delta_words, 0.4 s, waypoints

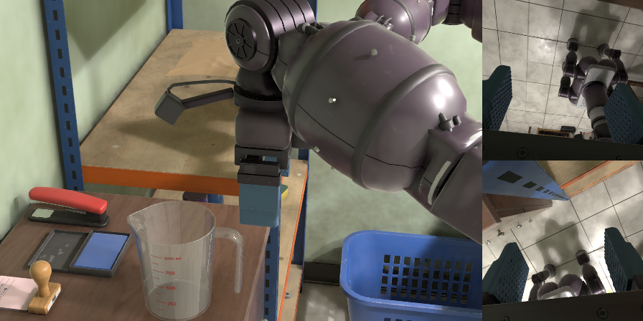R 151 602 1294, -34 93 17, 45 0 89, 78. L 28 403 688, 0 100 0, 17 0 99, 94. Camera 1691, 0 47 88, 100 0 0

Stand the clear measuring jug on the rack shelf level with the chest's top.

R left 29 up 2 near 150 ccw 7 open 3 L right 0
